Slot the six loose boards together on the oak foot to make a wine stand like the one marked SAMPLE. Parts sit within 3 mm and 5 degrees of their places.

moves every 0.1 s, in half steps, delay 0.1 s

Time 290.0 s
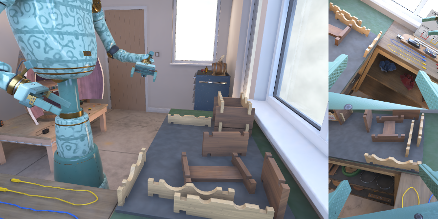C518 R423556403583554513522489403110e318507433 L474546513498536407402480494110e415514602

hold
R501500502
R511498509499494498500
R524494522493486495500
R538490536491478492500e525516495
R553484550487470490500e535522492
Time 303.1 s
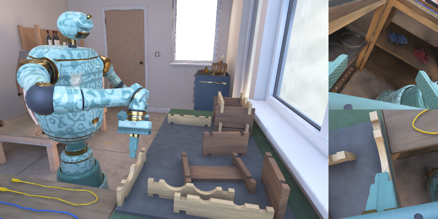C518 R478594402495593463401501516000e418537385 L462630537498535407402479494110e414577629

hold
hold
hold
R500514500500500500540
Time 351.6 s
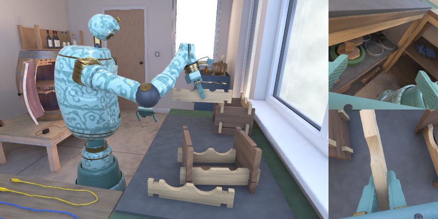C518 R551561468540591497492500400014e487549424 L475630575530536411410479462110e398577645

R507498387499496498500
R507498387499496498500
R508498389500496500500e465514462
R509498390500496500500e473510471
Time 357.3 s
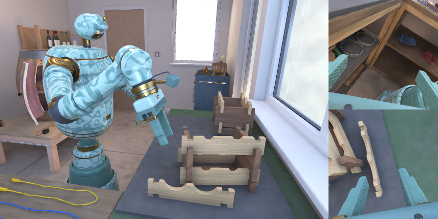C518 R508565370540591491479500402049e427552395 L472630557506536407403479486110e416577644

R501516507
R507538515
R512560521500498500500
R513572528500496497500
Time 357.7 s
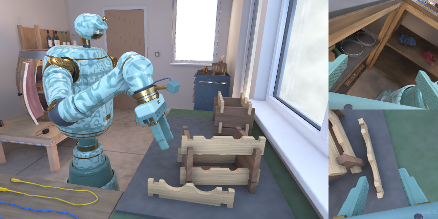C518 R509573372540591492479500402049e426557396 L472630557506536407403479486110e416577644

R513582531500496497500
R515582530499496498500
R516580528499496498500
R512576527500496497500
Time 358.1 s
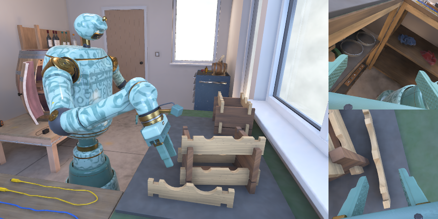C518 R513591379541591492482500402049e424566399 L472630557506536407403479486110e416577644

R506558516
R502538506
R501518502
R498506501
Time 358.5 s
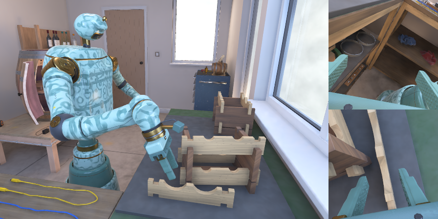C518 R514600381542591493483500401049e422570401 L472630557506536407403479486110e416577644

hold
hold
R500522500
R500550500
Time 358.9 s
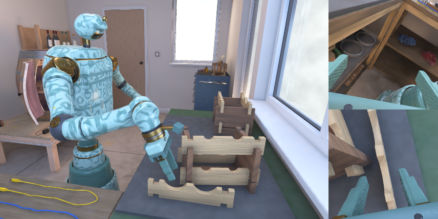C518 R513602381542591493483500401049e422571401 L472630557506536407403479486110e416577644

R501568502e497528518
R501574502e498530520
R500560500
R500542500
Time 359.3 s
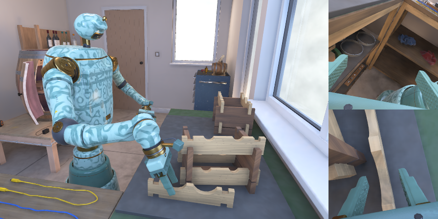C518 R514617381542591493483500401049e421576404 L472630557506536407403479486110e416577644

R497520500
hold
R500498500
hold
